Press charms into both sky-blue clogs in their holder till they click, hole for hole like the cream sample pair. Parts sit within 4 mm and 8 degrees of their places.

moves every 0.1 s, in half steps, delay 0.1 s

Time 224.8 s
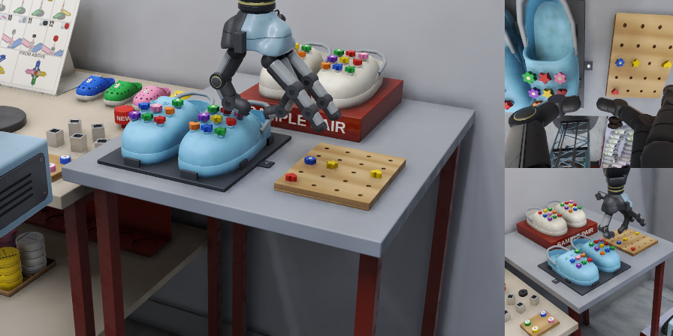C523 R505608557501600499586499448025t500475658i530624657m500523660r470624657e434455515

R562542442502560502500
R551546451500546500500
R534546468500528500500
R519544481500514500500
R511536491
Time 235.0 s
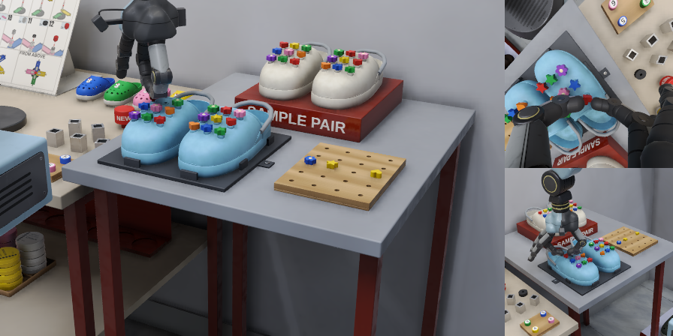C523 R456609592500600499462500592009t500481658i530620661m500513660r470620660e436456515

hold
hold
Rt500501499i500501499m500498499
R500498500t500500499i500499500m500499500
Rt500499500i500500501m500501500
Rt500499500i500500501
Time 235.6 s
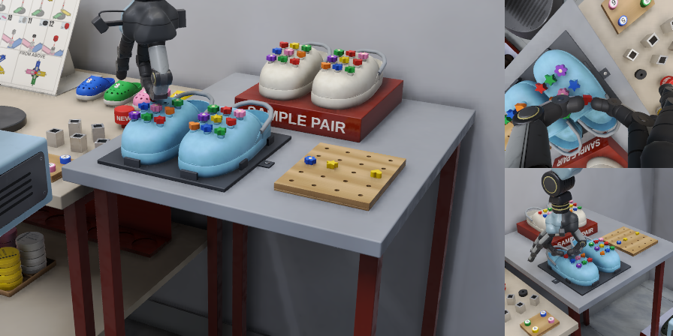C523 R456610593500600500462500592009t500481658i530619661m500513660r470620660e437456515

Rt500498500i500499500m500502500
Rt500496500i500501498m500506500r500502499
R500498500t500494500i500504496m500508500r500503498
R500496500t500496500
R500494500t500498500i500502499r500502498
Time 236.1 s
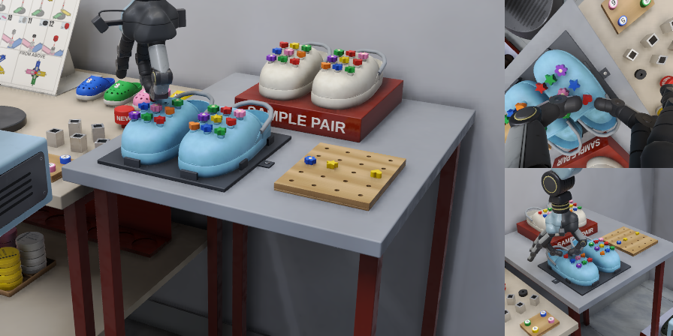C523 R456609593500600500462500592021t500476658i530622659m500520660r470622658e436456515

R500492500i500502499r500502499
R498492506504500502500
R495492512506500502500
R493494516508500502500
R491498517508500502500
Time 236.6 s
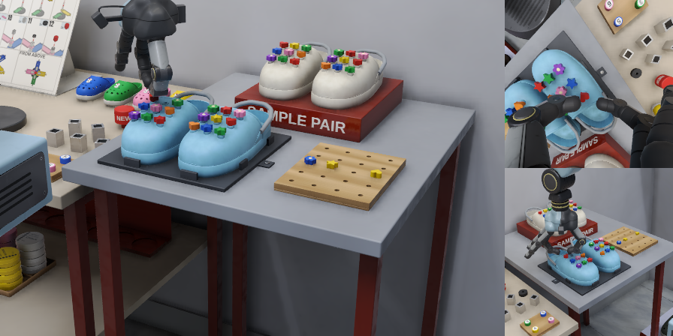C523 R455607594499600502462498592024t500475658i530624657m500522660r470625657e437455514

R493504514506500502500
R497508510504500502500
R500512504
R500516500
R500518500
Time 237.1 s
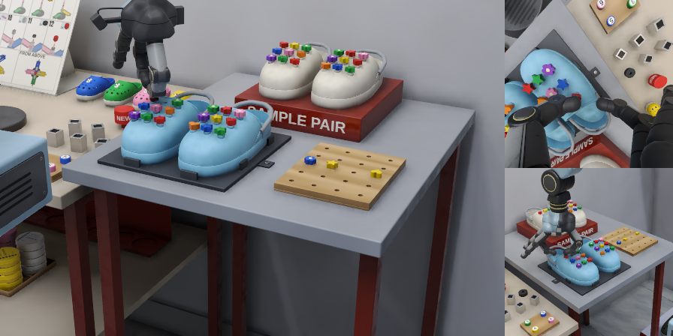C523 R454609597498600506462494592024t500475657i530624657m500522660r470625657e438456514

R498522500
R498524502t500499503
R498524502t500498505
Rt500497506
Rt500497507
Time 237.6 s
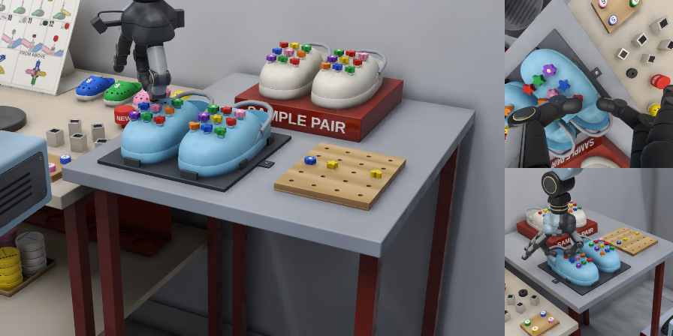C523 R454610596498600505462495592021t500477654i530624657m500522660r470625657e438457516

Rt500496508
Rt500495508
Rt500495509
R498514504t500494509
R498496502
R504480500t500494508
R516470493504502502500t500494506
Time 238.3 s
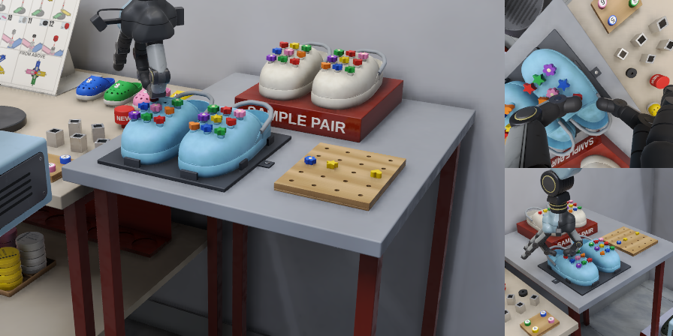C523 R454609597498600505462495592023t500476658i530624657m500522660r470625657e438456515

R541466480502508502500t500497502
R568472466500514500500t500502496
R597484456498522500500t500503495
R615496447498530500500t500503495
R628504443498536500500
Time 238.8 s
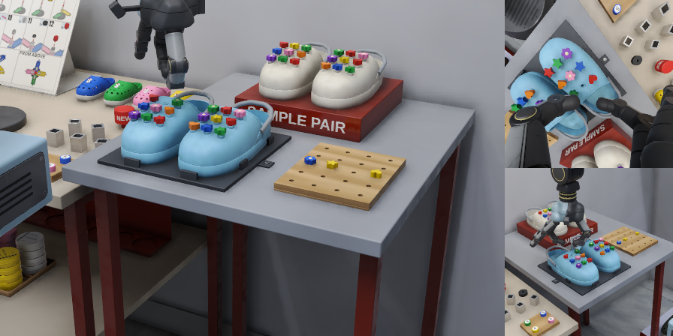C523 R466602591498600506470494595025t500474660i530624657m500522660r470625657e441453508

R628510443496540500500
R628514441496542500500
R628518441496542500500
R628522441496542498500
R626526443496540498500
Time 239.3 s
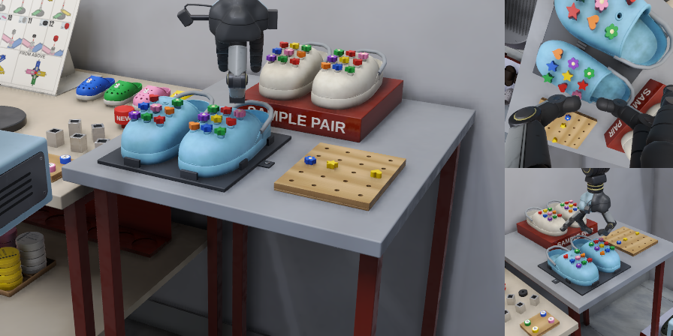C523 R498605577499600503504497600024t500475658i530624657m500522660r470625657e453455505

R619530447496536500500
R611534450496532500500
R595538456498526500500
R574540466498518500500
R554540475500512498500
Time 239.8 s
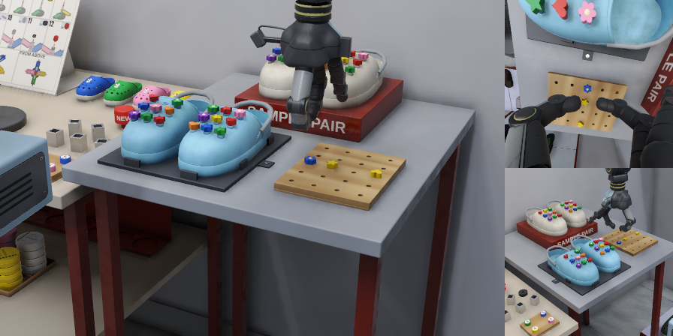C523 R527613564499600500534500594024t500475658i530624657m500522660r470625657e466464506

R535540484500506498500
R519536491
R510528497
R502522498
R498514500
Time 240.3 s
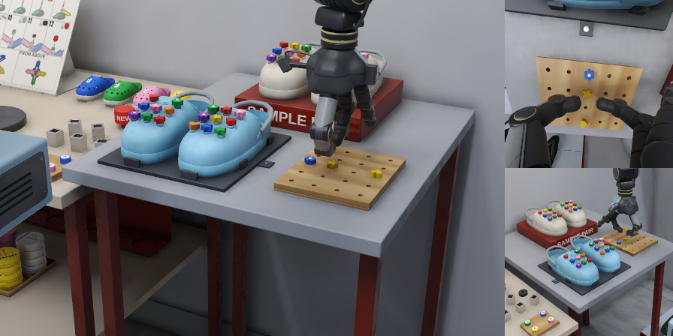C523 R536622560500600500539500592024t500475658i530624657m500522660r470625657e474470507

R498506500
R500502500
hold
R500500500
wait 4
R502506500
R502510498
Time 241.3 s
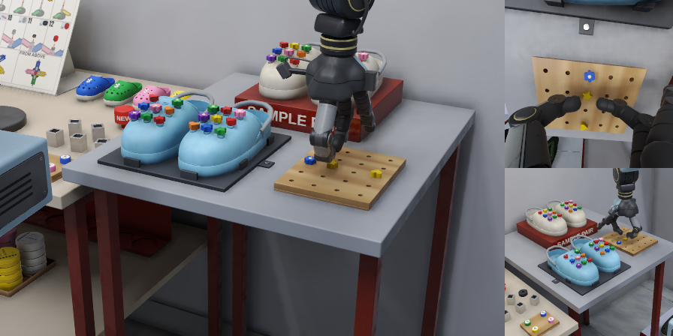C523 R536624560500600500539500592024t500475658i530624657m500522660r470625657e474471508

R502516498
R500516498
R500514500
R500508500
R500504500
